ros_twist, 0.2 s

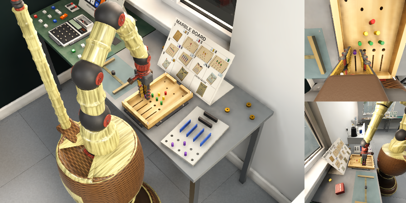R 418 130 41, 0 0 -100, -7 -100 0, 25. Camera -386 -840 1499, 42 48 -77, 71 -70 -5

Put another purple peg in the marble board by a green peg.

twist: {linear: {x: -0.001, y: -0.005, z: 0.060}, angular: {x: 0.00, y: 0.00, z: 0.00}}
gripper: {position: 0.025}
